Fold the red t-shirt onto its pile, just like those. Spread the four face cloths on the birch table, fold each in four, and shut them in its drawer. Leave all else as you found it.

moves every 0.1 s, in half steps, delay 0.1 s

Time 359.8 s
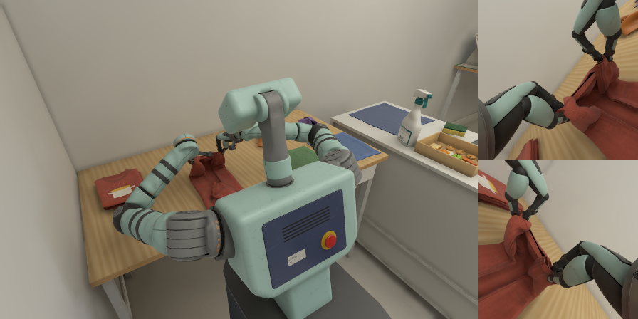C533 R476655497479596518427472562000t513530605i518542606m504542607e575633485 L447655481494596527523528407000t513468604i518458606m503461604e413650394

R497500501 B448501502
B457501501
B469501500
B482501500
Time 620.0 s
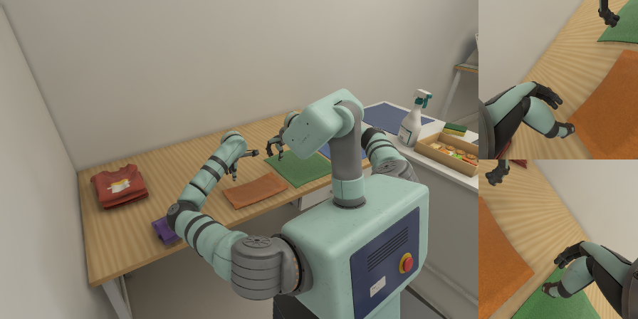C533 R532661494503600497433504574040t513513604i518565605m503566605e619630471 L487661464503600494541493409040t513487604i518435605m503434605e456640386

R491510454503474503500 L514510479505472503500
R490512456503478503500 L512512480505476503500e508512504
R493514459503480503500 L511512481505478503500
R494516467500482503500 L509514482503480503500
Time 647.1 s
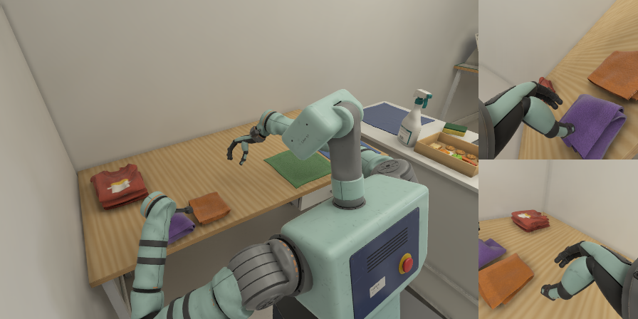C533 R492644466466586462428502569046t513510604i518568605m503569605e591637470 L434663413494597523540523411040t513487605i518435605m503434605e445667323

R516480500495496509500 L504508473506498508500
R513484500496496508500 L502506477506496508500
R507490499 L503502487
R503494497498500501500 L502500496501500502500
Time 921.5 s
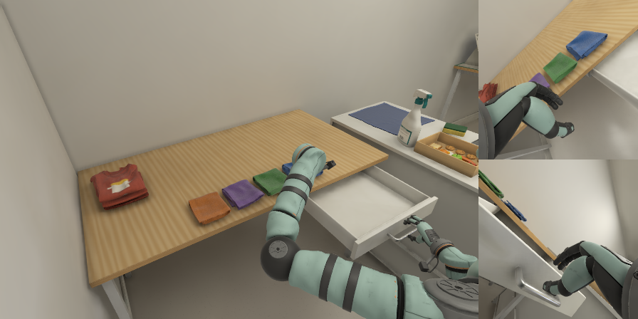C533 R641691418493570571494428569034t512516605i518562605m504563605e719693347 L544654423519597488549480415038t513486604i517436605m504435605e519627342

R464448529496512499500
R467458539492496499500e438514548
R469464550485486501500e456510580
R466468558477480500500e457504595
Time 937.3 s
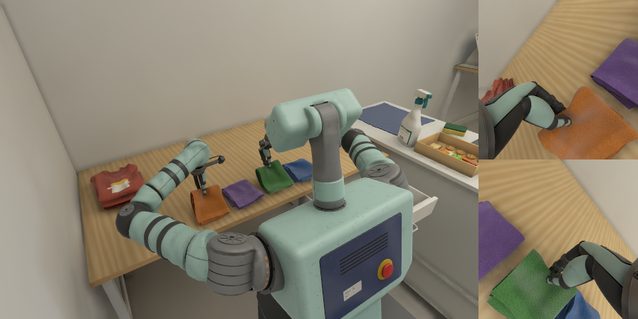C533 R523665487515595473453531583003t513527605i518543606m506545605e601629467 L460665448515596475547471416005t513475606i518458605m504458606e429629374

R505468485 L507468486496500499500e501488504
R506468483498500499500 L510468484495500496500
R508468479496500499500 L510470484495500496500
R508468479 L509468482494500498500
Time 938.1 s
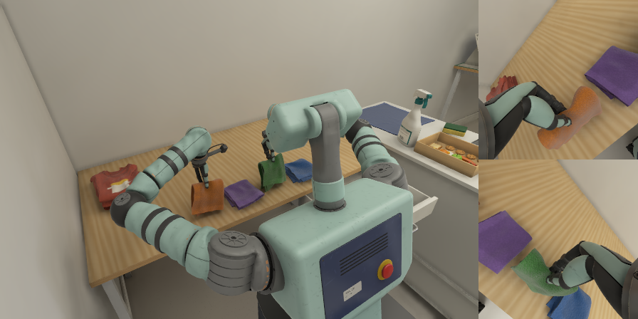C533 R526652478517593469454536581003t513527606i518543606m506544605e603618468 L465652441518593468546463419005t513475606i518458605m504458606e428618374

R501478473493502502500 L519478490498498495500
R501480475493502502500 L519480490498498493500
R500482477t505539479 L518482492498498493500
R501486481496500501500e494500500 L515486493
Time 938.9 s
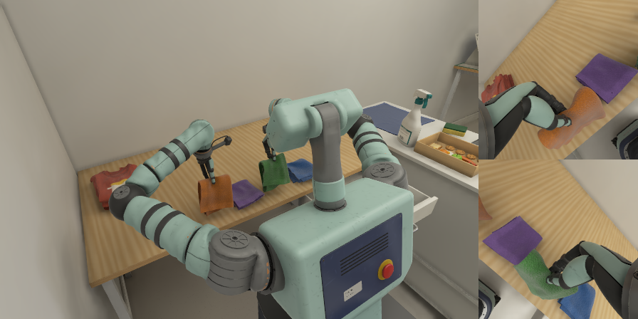C533 R526647470515591462455540580003t513527606i518542606m506544605e603615467 L470647439524591467545459421005t513475606i518459605m504458605e429614374

hold
hold
hold
hold
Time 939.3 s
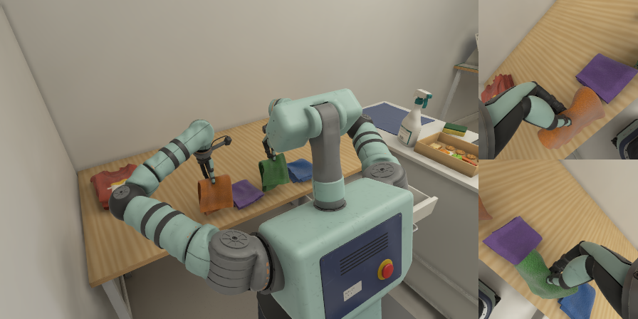C533 R526647470515591462455540580003t513527606i518542606m506544605e603615467 L470647439524591467545459421005t513475606i518459605m504458605e429614374

hold
hold
L501496498
hold
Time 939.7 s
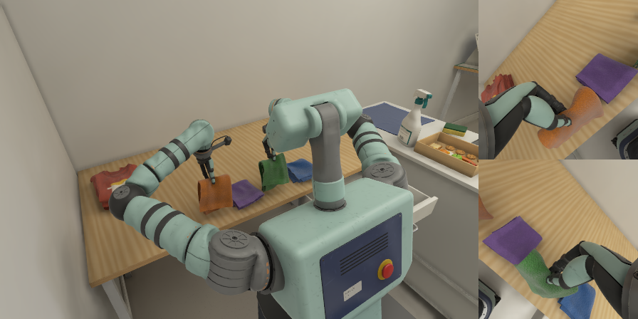C533 R526647470515591462455540580003t513527606i518542606m506544605e603615467 L470647439524591467545459421005t513475606i518459605m504458605e429614374

hold
hold
hold
hold
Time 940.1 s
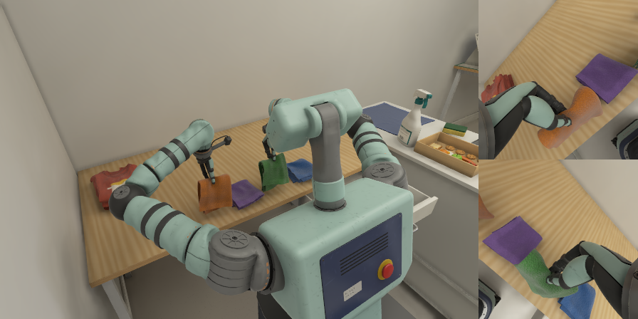C533 R526647470515591462455540580003t513527606i518542606m506544605e603615467 L470647439524591467545459421005t513475606i518459605m504458605e429614374

hold
hold
hold
hold
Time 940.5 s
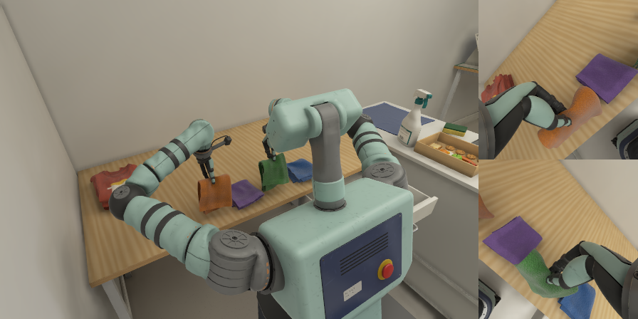C533 R526647470515591462455540580003t513527606i518542606m506544605e603615467 L470647439524591467545459421005t513475606i518459605m504458605e429614374

hold
hold
hold
hold
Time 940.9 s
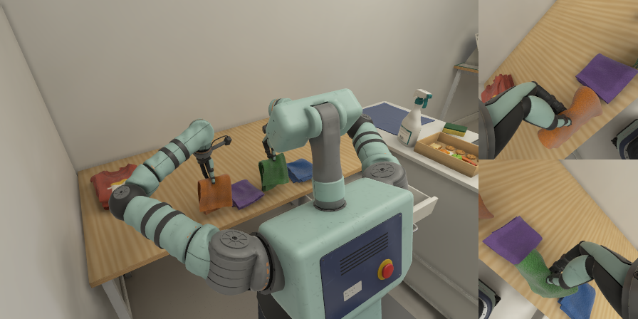C533 R526647470515591462455540580003t513527606i518542606m506544605e603615467 L470647439524591467545459421005t513475606i518459605m504458605e429614374

hold
hold
hold
hold
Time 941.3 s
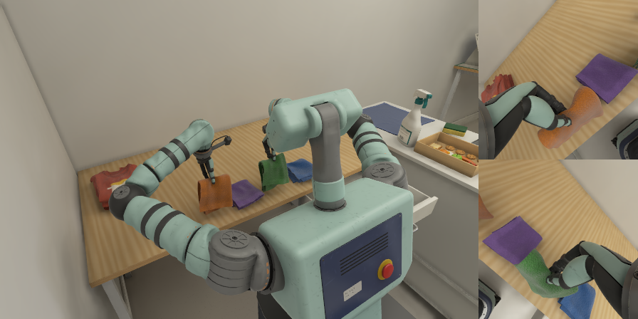C533 R526647470515591462455540580003t513527606i518542606m506544605e603615467 L470647439524591467545459421005t513475606i518459605m504458605e429614374

hold
hold
hold
hold
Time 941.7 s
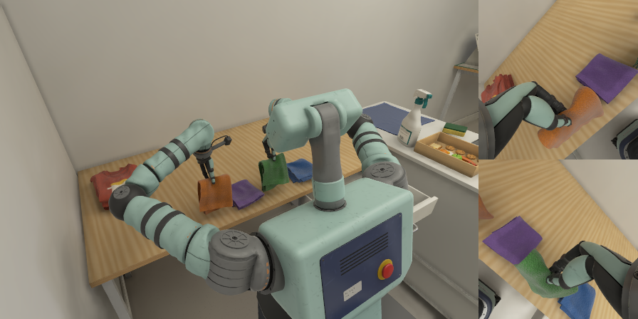C533 R526647470515591462455540580003t513527606i518542606m506544605e603615467 L470647439524591467545459421005t513475606i518459605m504458605e429614374

B499499500
B494494500
B487488500
B481481500
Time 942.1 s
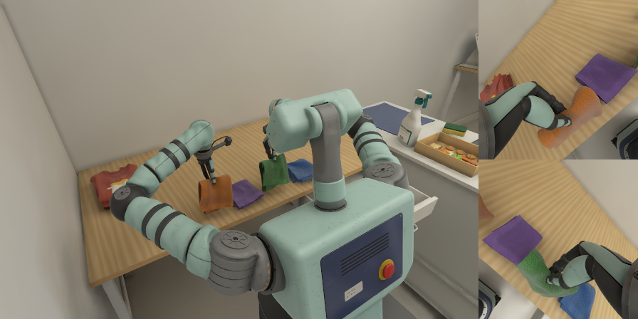C533 R527647470516591462455541580003t513527606i518542606m506544605e604615467 L472647438525591467545459421005t513476606i518459605m504458605e430614374

B475475500
B468469500
B463464500
B460460500
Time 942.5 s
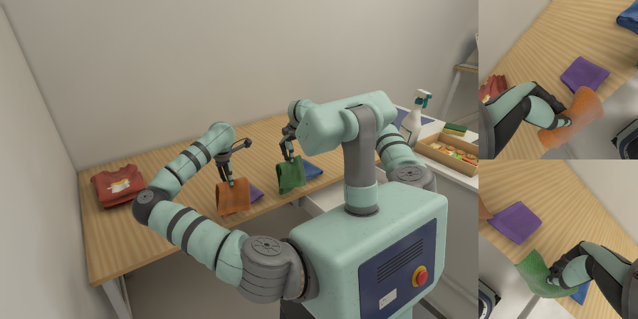C533 R545647465515591462455540580003t513527606i518542606m506544605e619615463 L489647433525591467545459421005t513476606i518459605m504458605e445613370

B457457500
B454455500
B453454500
B452454500
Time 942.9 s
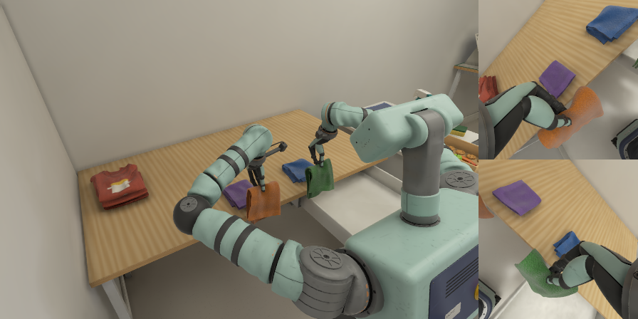C533 R571647457515591462455540580003t513527606i518542606m506544605e645615455 L516647426525591467545459421005t513476606i518459605m504458605e471614362

B453454500
B455455500
B458458500
B462462500
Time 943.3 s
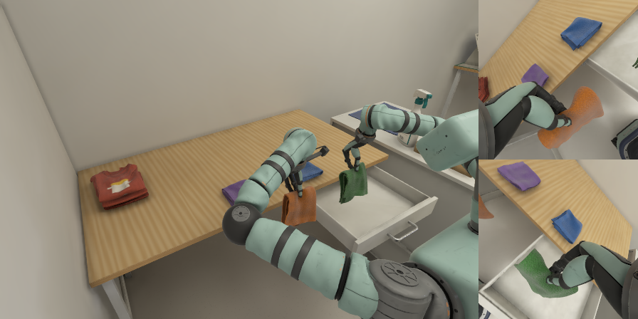C533 R600647449515591462455540580003t513527606i518542606m506544605e673615447 L544647418524591467545459421005t513476606i518459605m504458605e499614354

B466467500
B471472500
B477478500
B484484500
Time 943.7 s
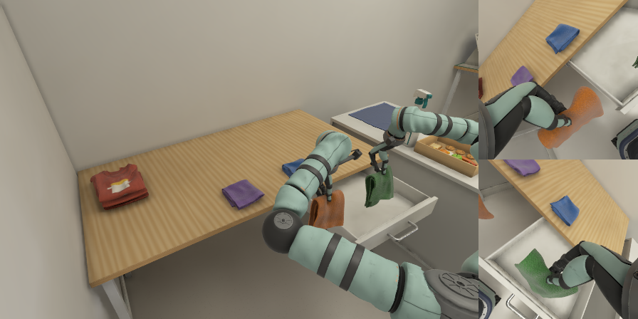C533 R619647444515591462455540580003t513527606i518542606m506544605e694615441 L564647412524591467545459421005t513476606i518459605m504458605e520614348

B491491500
hold
hold
hold
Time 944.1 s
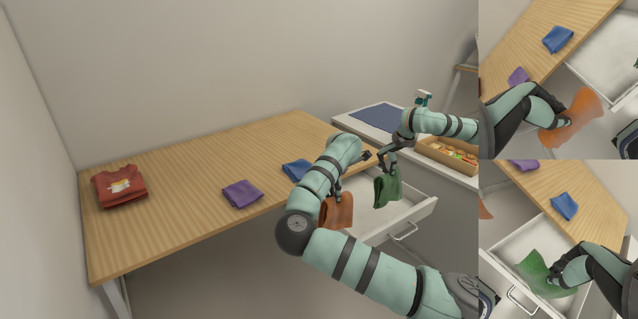C533 R623647443515591462455540580003t513527606i518542606m506544605e700615439 L568647411524591467545459421005t513476606i518459605m504458605e526614346

hold
hold
hold
hold
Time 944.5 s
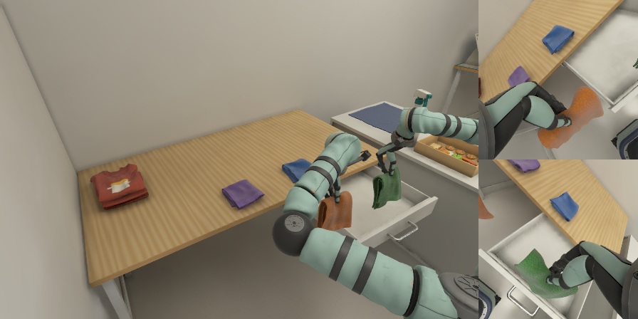C533 R623647442515591462455540580003t513527606i518542606m506544605e700615439 L568647411524591467545459421005t513476606i518459605m504458605e526614346

hold
R515498499 L520498503
R533496502 L544496508
R544496501501500498500 L559496509
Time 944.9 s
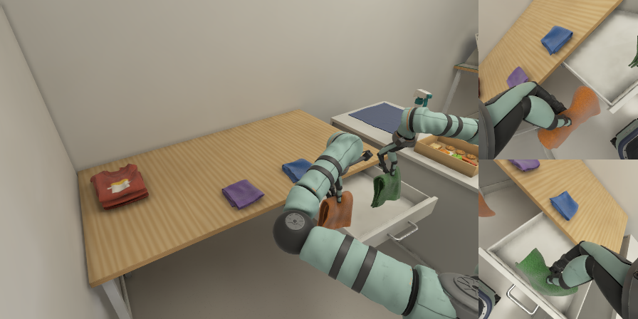C533 R625647443515591462455540580003t513527606i518542606m506544605e702615439 L570647412525591467545459421005t513476606i518459605m504458605e527613347

R548498503 L562498510501500498500
R549498501501498498500 L564498511
R549498501501498498500 L565498509501498498500
R551500500 L567498508e536502541
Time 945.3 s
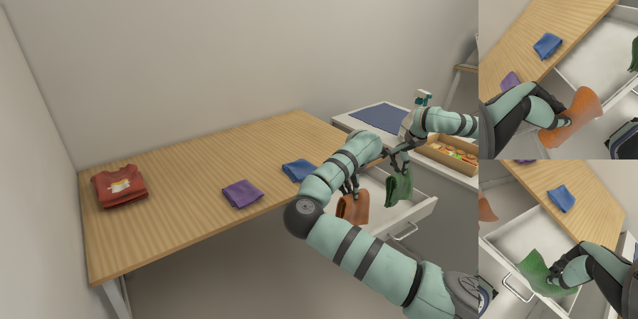C533 R636647443516592463455540580003t513527606i518542606m506544605e711614437 L584647414525591467545459421005t513476606i518459605m504458605e532611355

R554500498499500496500 L572500507501500498500
R555502496 L571502504
R551502493 L567502503501500498500
R550504491501498498500 L566504501501498496500
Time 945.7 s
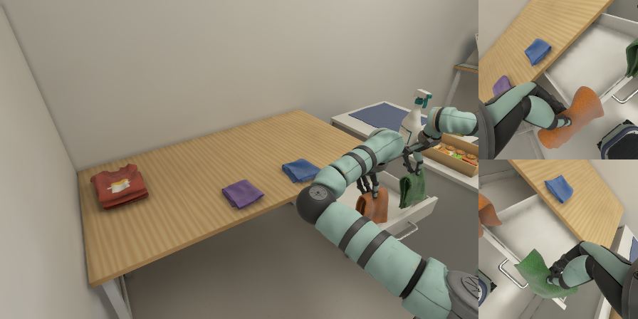C533 R648648443518591463455541580003t513527606i518542606m506544605e722613433 L600648416526591467545459421005t513476606i518459605m504458605e541610364

R548504490499498496500 L563506495
R545506487 L558508491499500497500e535508526
R542508483 L552506491e532510522
R538508482499500497500 L545508487499500497500
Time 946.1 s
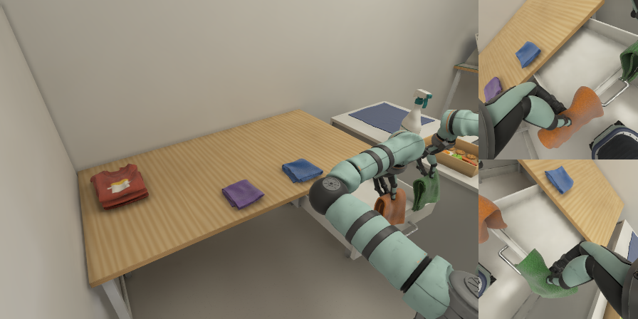C533 R659650441520591463455542579003t513527606i518542606m506544605e733611427 L614650416527590467545458421005t513476606i518459605m504458605e549609370

R534508478 L540510483
R528510476499500497500 L535510479
R524512475497500497500 L530512475499500497500
R521516471 L523516472
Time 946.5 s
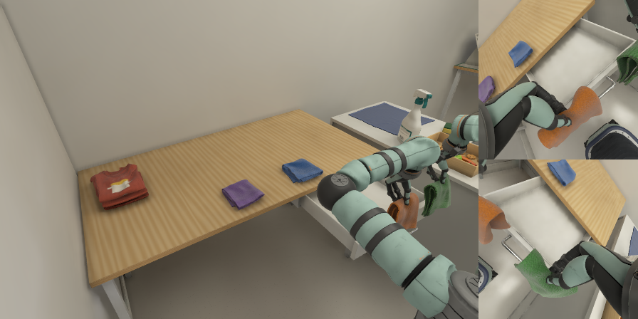C533 R666653437521590463456543579003t513527606i518542606m506544605e740608421 L623653412528590467544457421005t513476606i518459605m504458605e555609373

R518520468496500499500 L518522468497500497500
R519532466494500498500 L516532468495500496500e503528503
R515544469 L515542469e502538505
R510546478496500499500 L511546476496500499500e501540503
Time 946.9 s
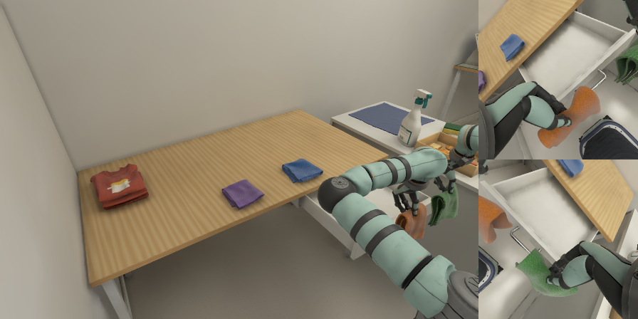C533 R670660430522589460456546578003t513527606i518542606m506544605e744606417 L628660406530589465544454422005t513476606i518459605m504458605e556612374

R504544489 L504546489e499540502
R502540494 L500540494e500538500
R501538496 L499538496501500498500
R499532497 L499532497
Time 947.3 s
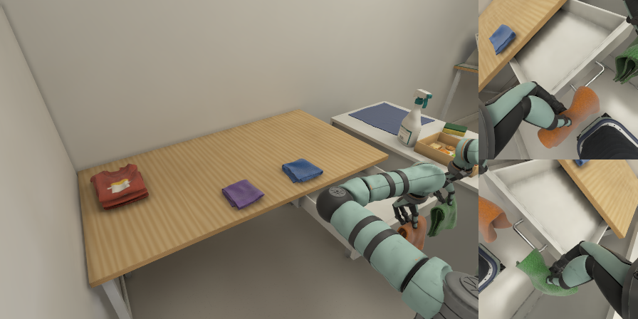C533 R672670428523588459457547577003t513527606i518542605m506544605e745608417 L629670404530588463543453423005t513476606i518459605m504458605e556621374

R499528497e497530509 L499528497501498498500
R501514498 L499516497
hold
hold
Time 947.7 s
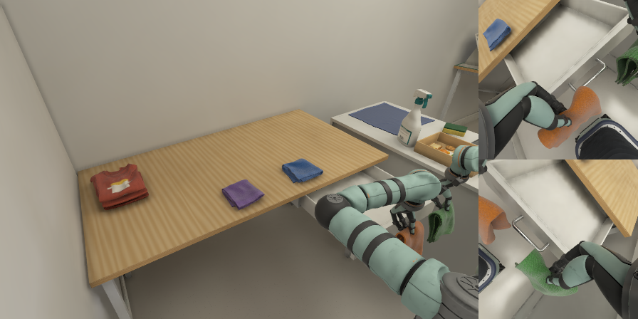C533 R672676428523588459457547577003t513527606i518542605m506544605e745613418 L629676404532588464544453423005t513476606i518459605m504458605e555626374

hold
hold
R499498497
hold
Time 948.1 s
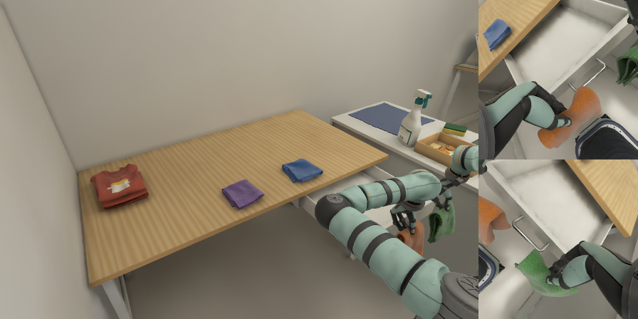C533 R672676428523588459457547577003t513527606i518542605m506544605e745612418 L629676404532588464544453423005t513476606i518459605m504458605e555626374

hold
hold
hold
hold
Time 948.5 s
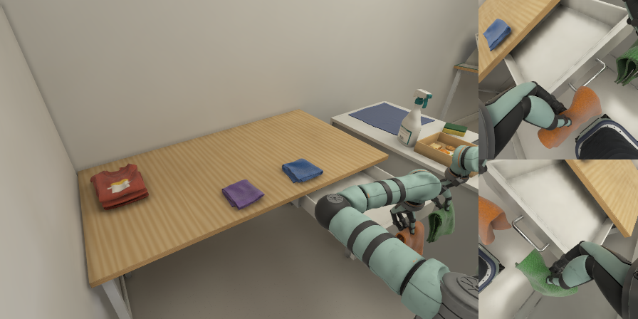C533 R672676428523588459457547577003t513527606i518542605m506544605e745613418 L629676404532588464544453423005t513476606i518459605m504458605e555626374

hold
hold
hold
hold
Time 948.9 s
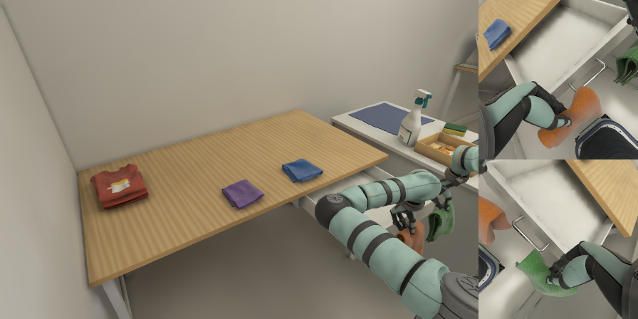C533 R672676428523588459457547577003t513527606i518542605m506544605e745613418 L629676404532588464544453423005t513476606i518459605m504458605e555626374

hold
hold
hold
hold
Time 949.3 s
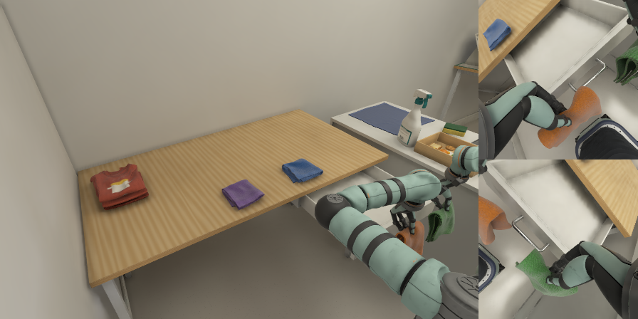C533 R672676428523588459457547577003t513527606i518542605m506544605e745613418 L629676404532588464544453423005t513476606i518459605m504458605e555626374

hold
hold
hold
hold
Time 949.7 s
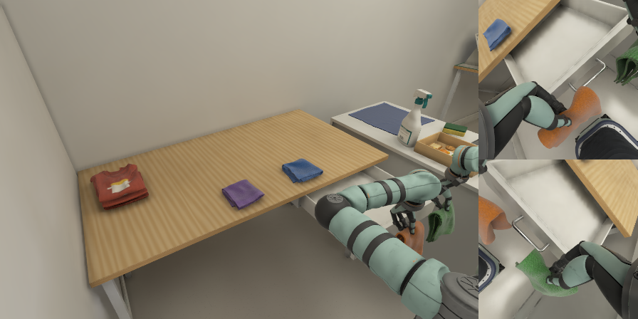C533 R672676428523588459457547577003t513527606i518542605m506544605e745613418 L629676404532588464544453423005t513476606i518459605m504458605e555626374

L498498499
R496502505 L494502504
R491508512503500499500 L492508510503498499500
R488512515 L490512516503498497500
R487512519 L487512519503498497500
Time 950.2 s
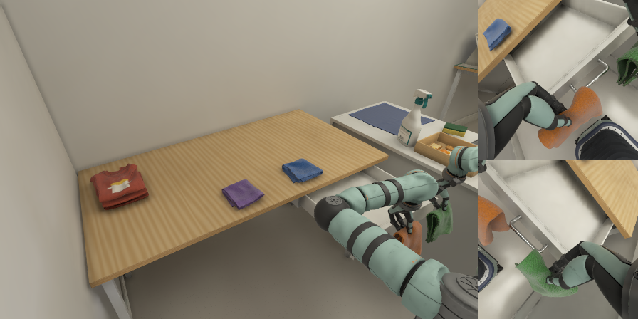C533 R670677430523589460457547577003t513527606i518542605m506544605e744615419 L628677406532588465544453423005t513476606i518459605m504458605e555627373

R486512520502498501500 L484512522505498498500
R485512522 L484512522
R484510526502500501500 L482510525
R483508528504500501500 L481510529502500501500
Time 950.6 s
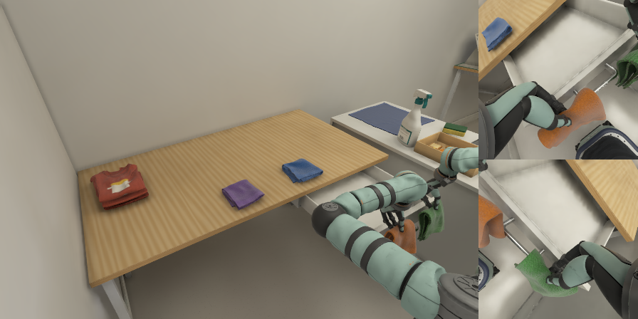C533 R667681436523589460456546577003t513527606i518542606m506544605e741620422 L624681411534588467544454423005t513476606i518459605m504458605e553631372

R480508531 L480508531e503522497
R479506533 L480506531502500501500
R479506535502500501500 L479506535504500501500
R477506534504500501500 L479508535
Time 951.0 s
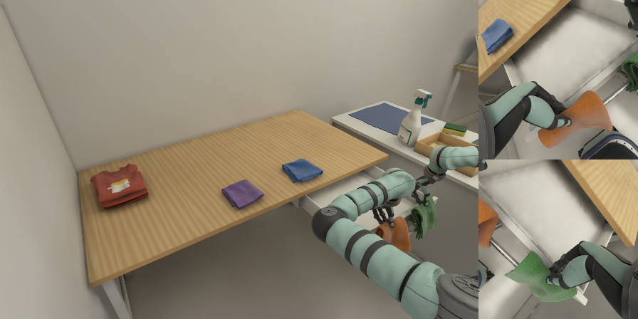C533 R663683443523589461456545578003t513527606i518542606m506544605e737625425 L620683419533589468544455422005t513476606i518459605m504458605e554635371

R479510535 L479510535504500501500
R479512535504500501500 L479512535
R478514537506500502500 L478514537504500501500
R478514537506500502500 L479516535506500502500
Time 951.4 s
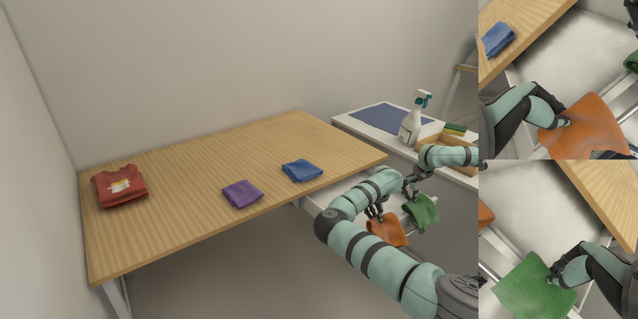C533 R658686452522590463455543579003t513527606i518542606m506544605e732630428 L615686428533590470544457421005t513476606i518459605m504458605e555637372

R479516535505500504500 L479518535506500502500
R480520531505500504500 L479520533506500502500
R481522529506500502500 L480522531505500504500
R481524529506500502500 L481524529505500504500
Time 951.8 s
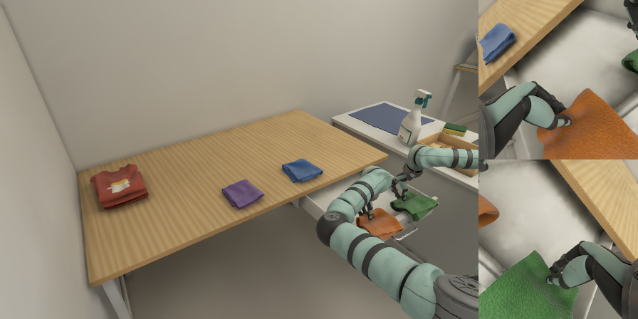C533 R653691460520592466455540580003t513527606i518542606m506544605e726635431 L610691436531591472545460420005t513475606i518458605m504458605e557640372

R481524529506500502500 L481524529505500504500
R481522529506500502500 L483522528504500506500
R482520527505500504500 L483520528504500506500
R483518528505500504500 L483518528504502506500
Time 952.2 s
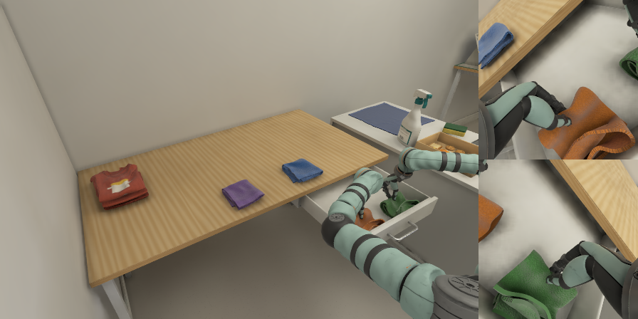C533 R649698468518593469454536581003t513527606i518542606m506544605e719642432 L606698444527593475546464419005t513475606i518458605m504458606e563643374

R483516528508500503500 L483516528504502506500
R482514525508500503500 L484514526505500504500
R484512526506500502500 L483512524505500504500
R485510524506500502500m498488493 L485510524504500506500
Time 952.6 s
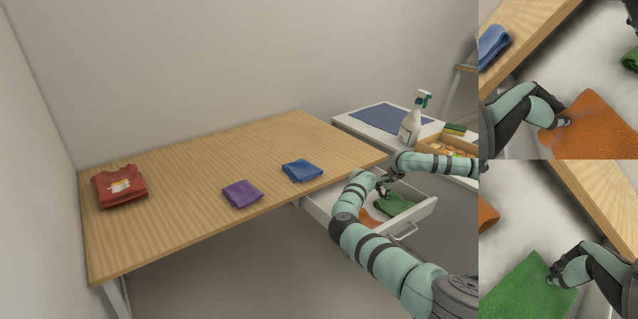C533 R645702474517595472453532582003t513527605i518542606m506544605e716645433 L603702450524594476546467418005t513475606i518458605m505458606e567644375

R485506522505500504500 L485506522504500506500
R486504520505500504500 L486504520505500504500
R487502519506500502500m500487493 L489504519
R488502515 L490502516503500503500
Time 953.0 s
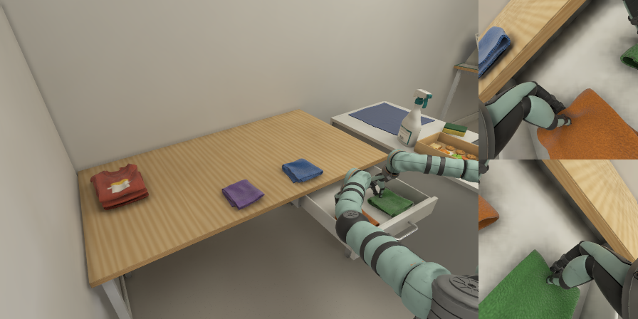C533 R642704480515596475453529583003t512527605i518542606m504544605e711647433 L599704456521595478547471417005t513475606i518458606m505458606e572644376

R493502508 L493500508
R499500502502500501500
hold
hold
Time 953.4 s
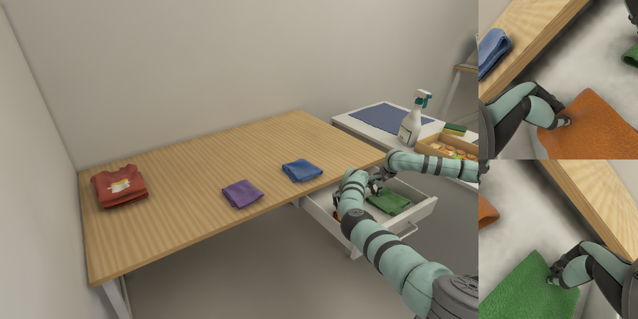C533 R641705482514596476453528584003t512527605i518542606m504544605e709648433 L598704458520596479547472417005t513475606i518457606m505458606e575643377

R498498499t505538480 L499498497t504460480i497524486
R497496501t504528488i498485493m500494496 L498496499t503470488i498515493m499505496
R497496501t501507497i500506500m500507499 L497494501t500492496i500494500m499490499
R497494501t501491499i500517500m500512499 Lt499508499i500483500m499484500
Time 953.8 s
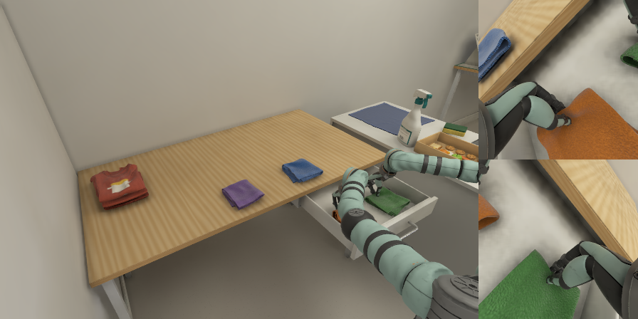C533 R641704482514596476453528584004t512527605i518543606m504545605e708648434 L598704458520596479547472416005t513474606i519457606m504456606e576643378

R497494501t500488499i499518500m500516500 L498494499502500501500t499511499i499481500m500486499
R497494501t501487499i499517498m500515500 L496492499t499513499i499482498m500484499
R498492499t500490499i500508499m500508500 L496492499t500510499i499492499m500492500
R498492499t500497500i500502499m500502500 L498494499t500503499i500498499m500496500
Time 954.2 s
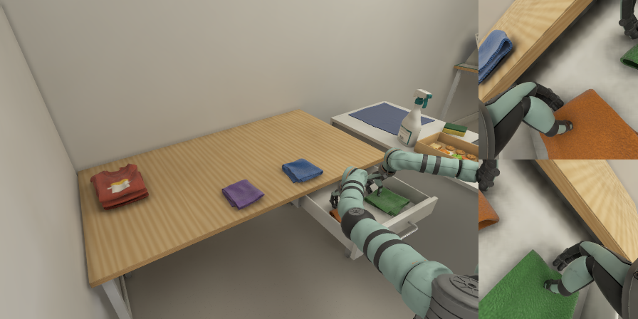C533 R640704483514596476453528584032t513517604i517562605m504562605e708647434 L597704459519596480547473416034t512484604i518437605m503438605e576642378

R497492501t500501500i500498500 L498494499t500499500i500502500
L499494497m500501500
Rm500499500 L499494496
R501496498
hold
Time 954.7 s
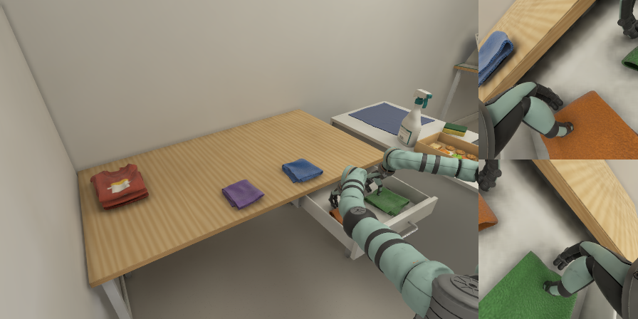C533 R640703484514596476453528584033t513517604i518561605m504562605e707647434 L597703460519596480547473416035t512484604i518437605m503437605e577642378

hold
R499496497
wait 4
L498496493
hold
hold
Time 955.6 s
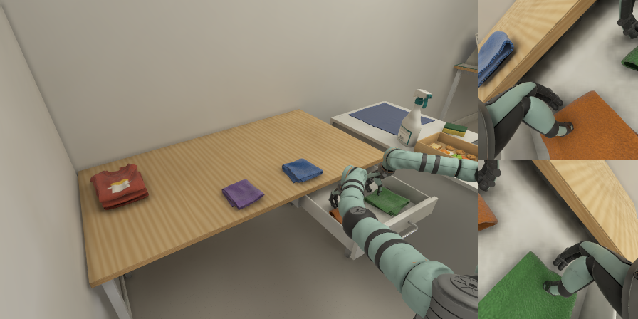C533 R640703484514596476453528584032t513517604i518561605m504562605e707647434 L597703460519596480547473416034t512484604i518437605m503437605e577642378

hold
R501482496502500501500t500498500i500502500m500502500 L500482494t500505500i500494500m500495500
R501470496 L500468494503500499500
R499462496501500503500 L500460494i500495500
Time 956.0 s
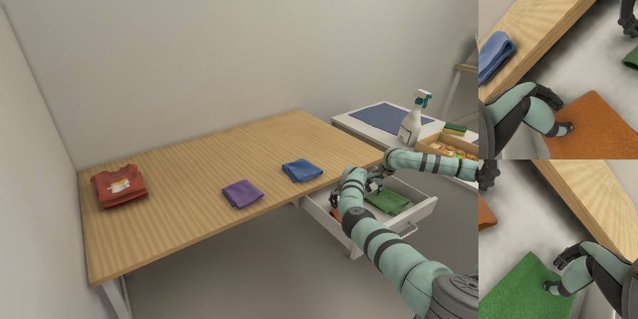C533 R640702484514596477453527584033t513517604i518562605m504562605e708647434 L597702460519596480547473416036t512485604i518437605m503436605e576642378

R499456496 L498458493503500499500
R502452494502500501500 L501454492
R502450494502500501500 L499450491503500499500
R506448494 L497448486
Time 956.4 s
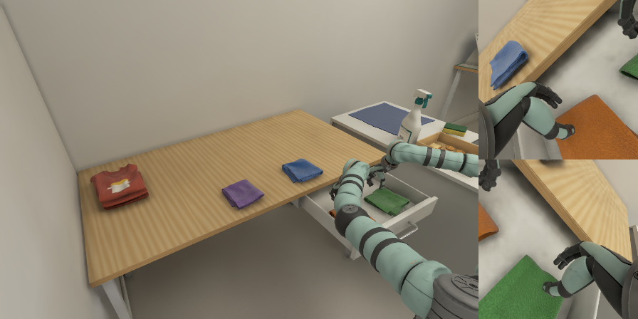C533 R640694483513597478452526584036t513515604i518563605m504564605e710643435 L597694459520596482547474416044t512489604i518432605m503432605e571639378

R508446490502500501500 L494446483
R510444491 L490444479500500500500
R512444491 L488444474e469472493
R512444490 L486444474502500501500
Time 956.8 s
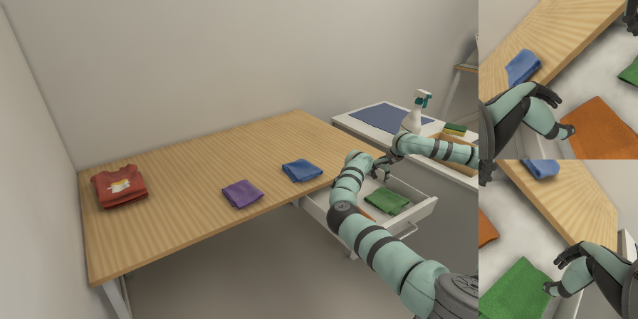C533 R642682482512597479452524585036t513515604i518563605m504564605e713637435 L596682456520596483547475416045t512489604i518432605m503432605e564635376

R514446490 L484446473
R515450493500500500500 L484450475
R515452495 L481452476
R515454495 L481456476497500501500
